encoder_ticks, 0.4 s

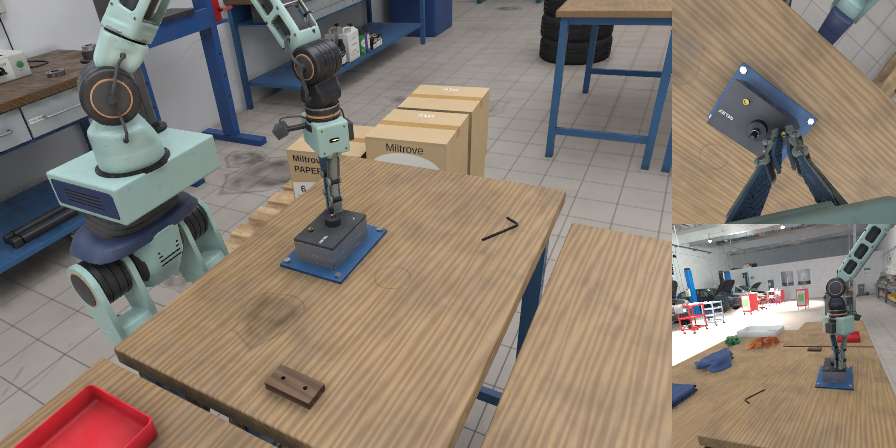R joints -57 33 -40 121 35 38 120, 402 157 961, -1 0 -100, -79 61 0, 8. Torso joints 438. Base. Camera 928 -589 1477, -49 69 -53, 85 52 -11
1402,2421,1590,3430,2443,2481,3415,8,438,0,0,2048

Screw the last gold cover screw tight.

1494,2385,1703,3433,2346,2448,3050,23,438,0,0,2048
